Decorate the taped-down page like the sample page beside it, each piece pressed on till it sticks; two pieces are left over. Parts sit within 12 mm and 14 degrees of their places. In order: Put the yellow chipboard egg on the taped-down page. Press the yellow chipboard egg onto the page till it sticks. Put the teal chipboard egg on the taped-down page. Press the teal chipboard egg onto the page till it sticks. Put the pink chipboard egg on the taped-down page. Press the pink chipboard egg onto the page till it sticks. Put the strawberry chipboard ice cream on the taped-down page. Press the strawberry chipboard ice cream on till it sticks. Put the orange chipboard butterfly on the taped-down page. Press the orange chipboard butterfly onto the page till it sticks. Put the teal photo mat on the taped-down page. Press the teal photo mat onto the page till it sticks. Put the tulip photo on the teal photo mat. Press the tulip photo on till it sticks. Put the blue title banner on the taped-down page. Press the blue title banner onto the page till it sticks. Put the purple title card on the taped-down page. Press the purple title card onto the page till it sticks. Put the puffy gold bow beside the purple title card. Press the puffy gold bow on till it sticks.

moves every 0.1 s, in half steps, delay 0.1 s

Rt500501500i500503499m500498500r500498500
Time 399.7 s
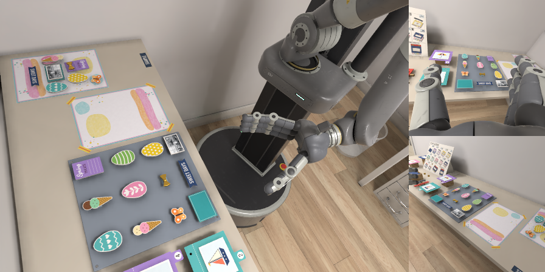C553 R559644344406523476473486595152t500408676i530590678m500590678r470590678e628534393

Rt500492495i500514493m500499499r500499499
Rt500507503i500514493m500485505r500485505
Rt500520507i500514492m500485504r500485504
Ri500514491m500485504r500485504
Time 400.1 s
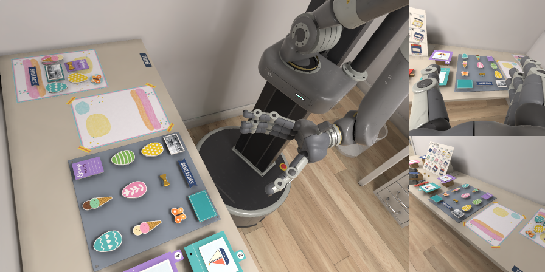C553 R559644344406523476473486595144t500412678i530604672m500579681r470579681e628534393

Rt500516505i500513491m500490502r500485503
Rt500511503i500513491m500492501r500485503
Rt500508501i500509493m500493500r500485502
Rt500507501i500507495m500495500r500485501
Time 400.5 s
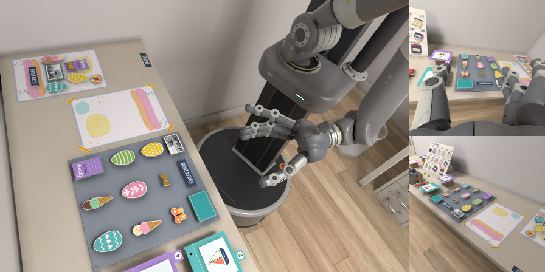C553 R559644344406523476473486595115t500429683i530619661m500567683r470561685e628534393

Rt500506501i500505496m500495500r500485501
Rt500507501i500504497m500495500r500485500
Ri500503497m500495499r500485499
Rt500505500m500495499r500485499
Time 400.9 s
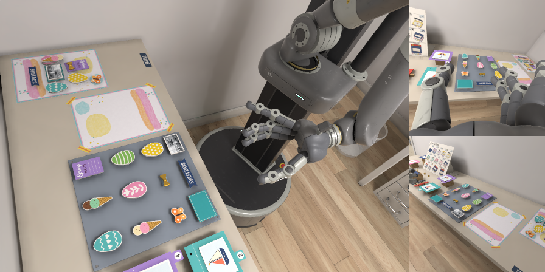C553 R559644344406523476473486595101t500437684i530625657m500561683r470543685e628534393

Rt500505499m500496499r500485498
Rt500505499i500501499m500495499r500485497
R497500503498502499500t500505499m500495499r500485497
R492502505496504499500t500507499m500495499r500486496
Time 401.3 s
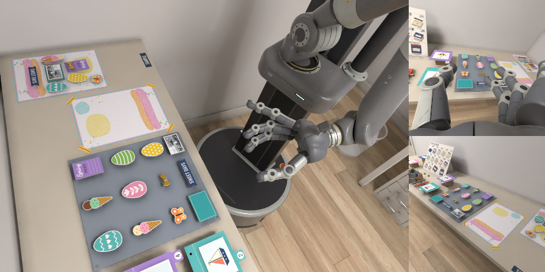C553 R558644345405523477473487595089t500442683i530626655m500555681r470525682e628534393

R488502508493508495500t500507499m500495499r500486496
R485502511490512494500t500507499m500495499r500486495
R479502515488514493500t500508499m500495499r500486495
R474504518485516490500t500508498m500496498r500487494
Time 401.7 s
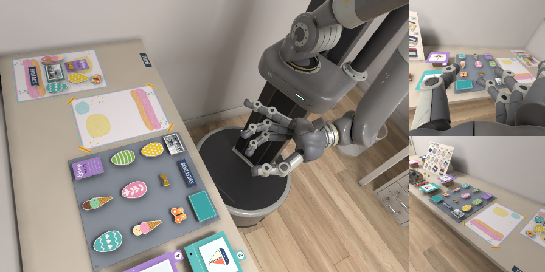C553 R555644347405525483481495598076t500450682i530626655m500549680r470508677e626534393

R472506523483520489500t500508498m500496498r500487494
R468506526478524489500t500508497m500497498r500487493
R468508528477526489500t500508497m500498499r500488493
R466508532475528488500t500509496r500488492
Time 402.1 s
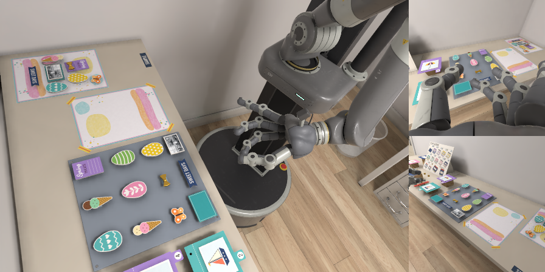C553 R548646353405532495498511599061t500460679i530626655m500545678r470492669e620533393

R462508537470532488500t500507497r500489492
R461510539466536487500r500492493
R463510539464540488500r500494494
R464510542462542487500r500496495
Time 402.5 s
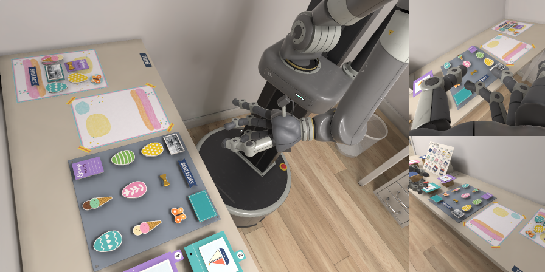C553 R540648362409541511527535590055t500466676i530626655m500544678r470481660e614531395

R464512542461544489500r500497495
R464512544459548490500r500498496
R465512544455550493500r500498496
R468512543453552494500r500498496
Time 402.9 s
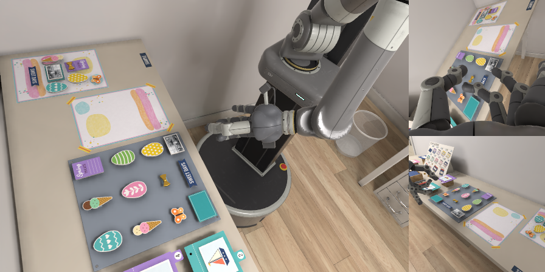C553 R532652371420553527557557559055t500466676i530626655m500544678r470478654e606529398

R468510543453556494500r500498496
R469510541452558496500r500499496e461488530
R470510540451560500500r500499496e462488530
R468508537448564501500r500499496e468490533
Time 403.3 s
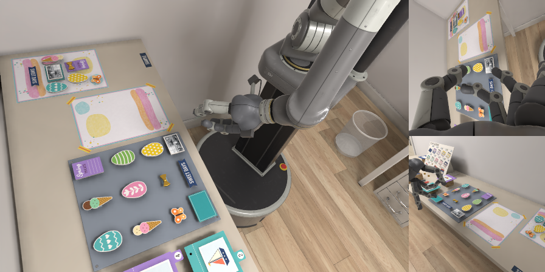C553 R526654381435567537573568504055t500466676i530626655m500544678r470476649e598526404

R469504535449566504500r500499495e472490534
R468502533449568504500r500499495e474490535
R467500530448568506500r500499495e477488536
R467498530450572508500r500499495e479490537
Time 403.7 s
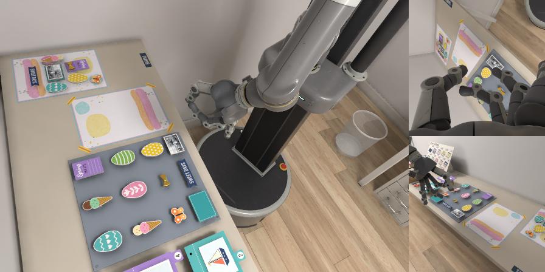C553 R519655388452580536556560442055t500466676i530626655m500544678r470475643e592524411

R469498529449576510500r500499495e482492536
R472498523447582509500r500499495e485492537
R478498519448586507500r500499495e489492534
R480496514450586508500r500500495e490494531
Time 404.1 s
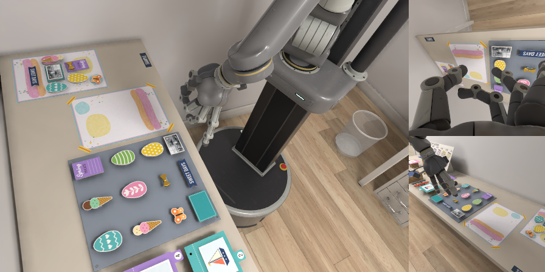C553 R513655393467590527502529404055t500466676i530626655m500544678r470474637e589522419

R479494509452586507500r500500495e493494529
R477492508453586505500r500500495e494496528
R474490507455584506500r500500495e496496526
R470486505457584507500r500500495e499496525
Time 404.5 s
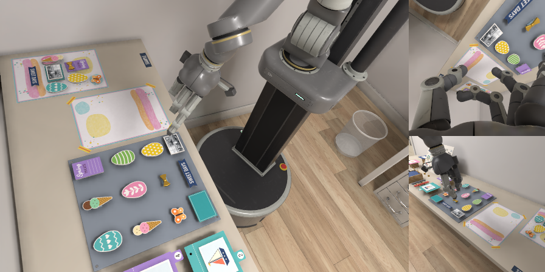C553 R508654394476596512440495421055t500466676i530626655m500544678r470473630e588521425

R466482506457582505500r500500495e499496525
R462478509458580503500r500500495
R459474512460576504500r500500495
R456472513462574504500r500501496
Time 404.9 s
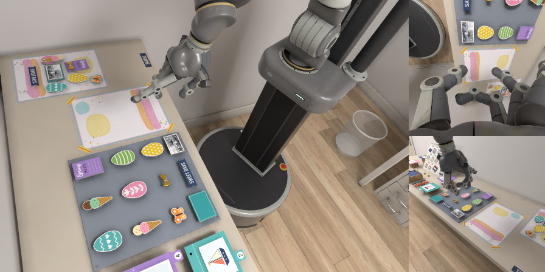C553 R500649396475597496406475476055t500466676i530626655m500544678r470474624e588521430

R456472515462570504500r500501496
R456470519464566503500r500501496
R457470522467562502500
R459470523469560503500
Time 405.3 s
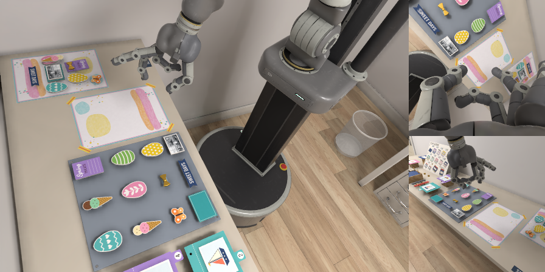C553 R490642399468594485409475534055t500466676i530626655m500544678r470475619e588520433

R461470523471554504500e505498521
R465472525471550502500
R464472527473548502500
R470474523477540504500
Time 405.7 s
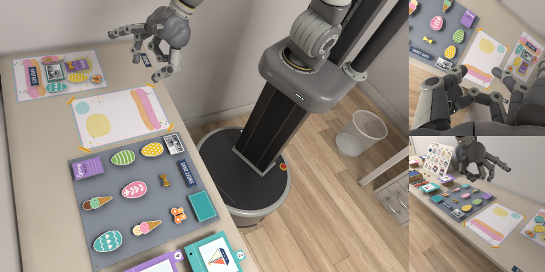C553 R481636405460589479431485571055t500466676i530626655m500544678r470475619e589520436

R474478522480534503500
R478480524482530502500
R479484520485526500500
R484486513489520502500
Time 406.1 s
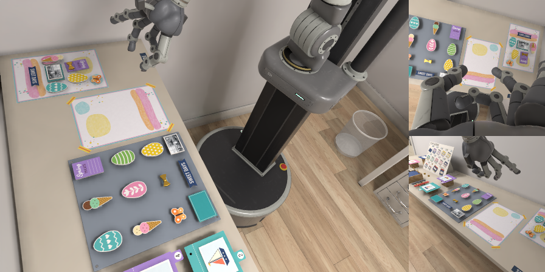C553 R476631409454586477450496587055t500466676i530626655m500544678r470475619e590519438

R489490511491514501500
R495492509493510502500
R496496505497506501500
hold
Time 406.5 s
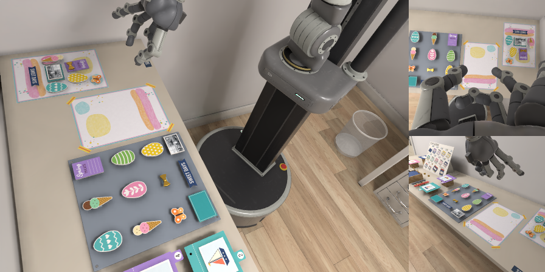C553 R474630411451584477458500591055t500466676i530626655m500544678r470475619e591519438

hold
hold
R507524488
R515550472
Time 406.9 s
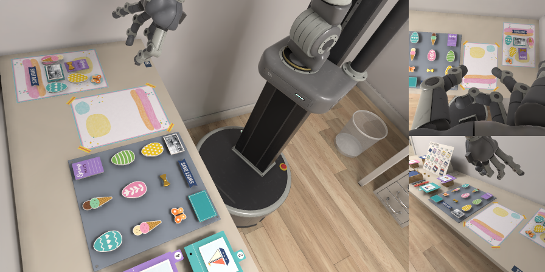C553 R474632410451584477458500591055t500466676i530626655m500544678r470475619e590519438

R523570457
R525578452
R528584451
R528582451501500503500
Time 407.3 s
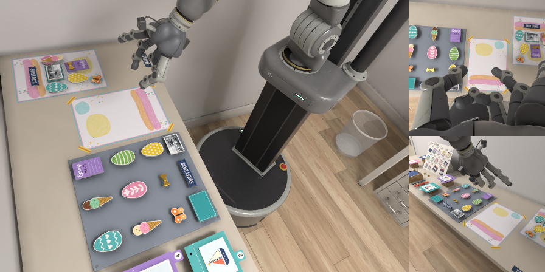C553 R480649400451584477458500591055t500466676i530626655m500544678r470475619e582521433

R524570460
R519556469
R516548470e450516513
R520558460e442522499
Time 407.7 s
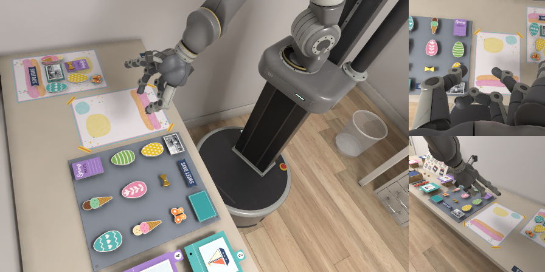C553 R484662393450584478458498591055t500466676i530626655m500544678r470475619e571525434

R527576448500500500500e425534494
R526582450
R526578450
R527568453
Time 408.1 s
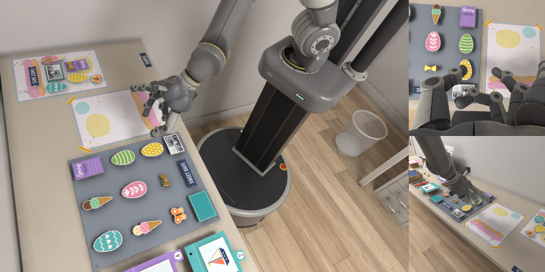C553 R490680382450584479458498591055t500467676i530626655m500544678r470475619e554534431

R523556457
R515536474
hold
R503500499
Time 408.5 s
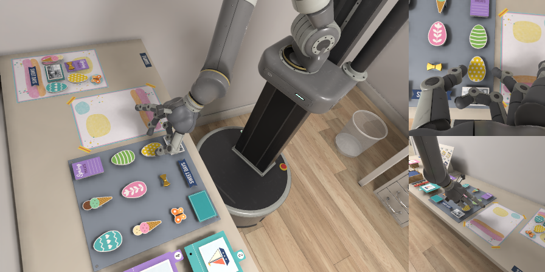C553 R493688375450584479458498591055t500467676i530626655m500544678r470475619e546540427

hold
R500500500i500499501
R499512497
R500526496
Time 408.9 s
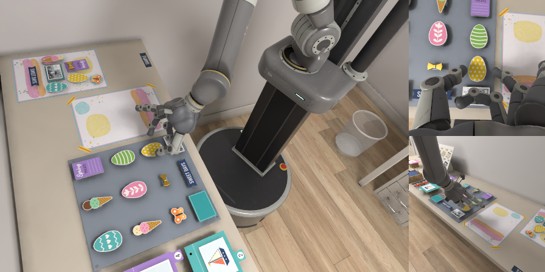C553 R493689375450584478458498591055t500467676i530625656m500544678r470475619e546541427

R500532494i500499501
R500530496
R500524500
R499518502
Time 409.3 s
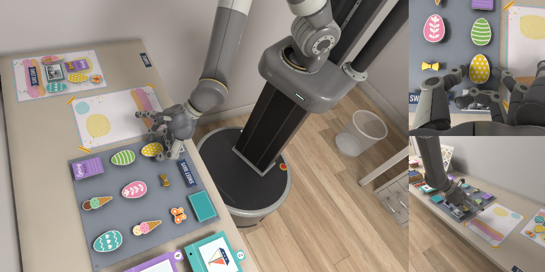C553 R493695374450584478458498591055t500467676i530624657m500544678r470475619e540546426

R500512500
R500504500
hold
R499504502502502501500t500501500
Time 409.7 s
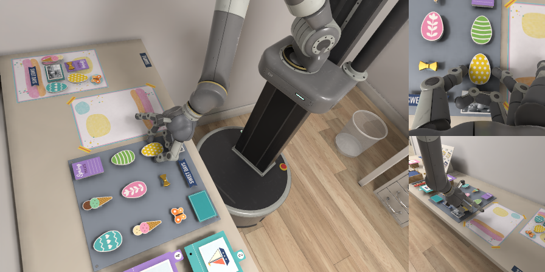C553 R493696374450584478458499591054t500467676i530624657m500544678r470475619e539547426

hold
hold
R499502504
R497502507
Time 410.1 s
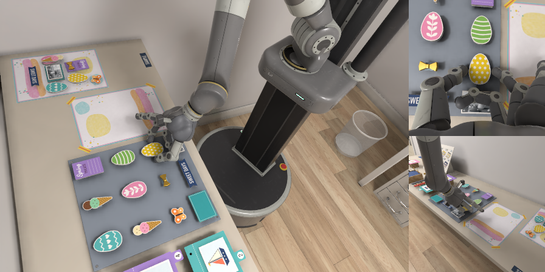C553 R493696374450584478458498591054t500467676i530624657m500544678r470475619e539547425

hold
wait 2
Rt500501500m500495500
hold
Rt500501499
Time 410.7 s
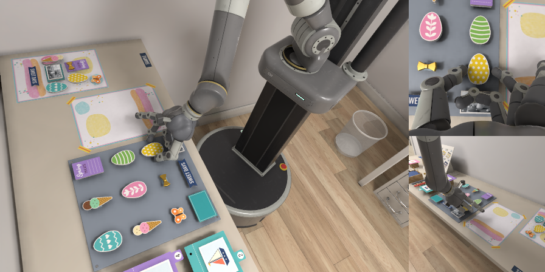C553 R493696375450584479459498591052t500467676i530624657m500542678r470475619e539547426

Rm500496500
Rt500502499m500496500
Rt500503499m500496500
Rt500503500m500496500
Rt500504500
Rm500496500
Rt500505500
Rt500505500m500495500
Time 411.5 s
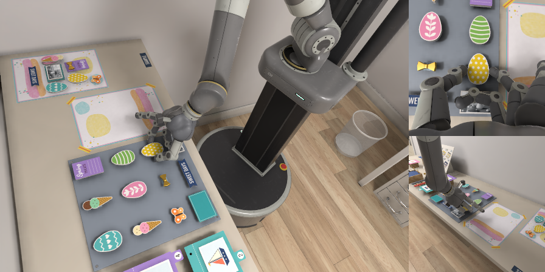C553 R493696375450584479459498591047t500467676i530624657m500538679r470475619e539547426

hold
R499500502m500494499
R499496502m500493499
R499488502t500504498
R500474500
R500466500t500503498
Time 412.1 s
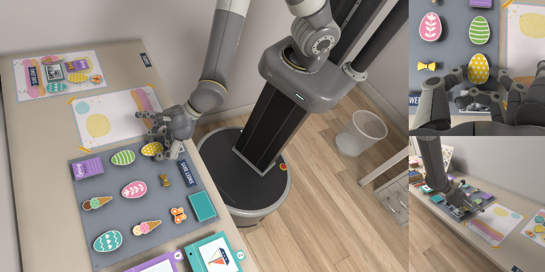C553 R493694375450584479459498591046t500468676i530624657m500537679r470475619e542544426

R500478500t500502498
hold
hold
R500498500
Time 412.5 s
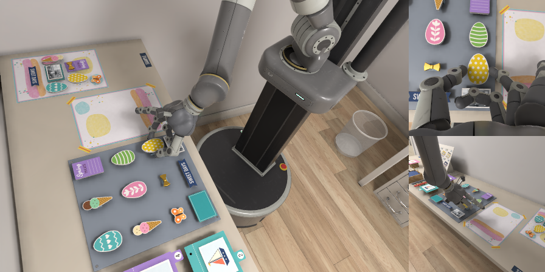C553 R493691375450584479459498591047t500467675i530624657m500537679r470475619e544542426

R499494502
R484480513500502500500
R468466528500504500500
R445468547500508500500
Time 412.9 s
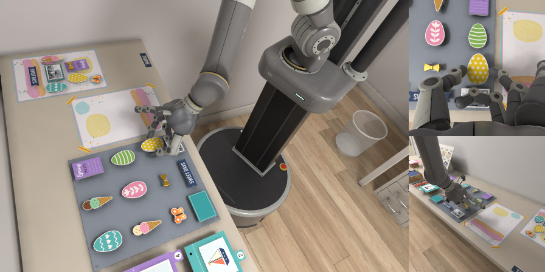C553 R490687377449584480460498591047t500466675i530624657m500536679r470475619e547539428

R426482563500512500500
R417496569500512500500
R417500571500512500500
R419498569500512500500
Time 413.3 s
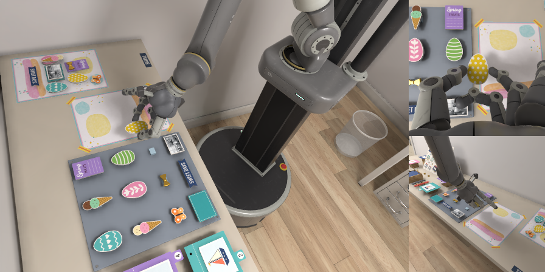C553 R474684391448584484467498594047t500466675i530624657m500536679r470475619e546540433

R421500570500512500500
R419500571500512500500
R419502569500512500500
R427512562499512502500
